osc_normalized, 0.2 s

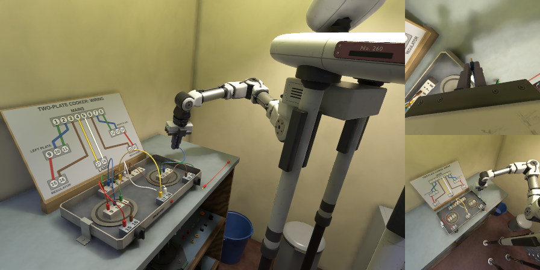R 641 257 108, 21 4 -98, -5 -100 -5, 10. Base. Camera -227 710 539, 77 -53 -35, -54 -84 9

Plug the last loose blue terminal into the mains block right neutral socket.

[-0.046, 0.113, 0.245, 0.063, 0.220, -0.058, 1.00, 0.000, 0.000, 0.000]
